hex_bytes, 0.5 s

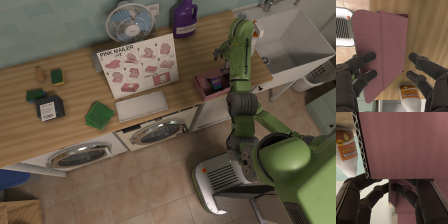R 421 1011 649, -29 3 96, -96 -3 -29, 0, tips 18 -10 144, 18 3 144, -18 7 144, -18 -6 145. L 304 877 623, -4 100 6, -38 -7 92, 55, tips 19 36 146, 18 -35 147, -18 -35 146, -18 35 146. Base. Camera 2021, 2 93 36, 100 -2 0

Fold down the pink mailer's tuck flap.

800800800800800800FFF80080080080080080080080080080080080081774A8AD8637F78048928008188008007E98008007D7801800816800800800800
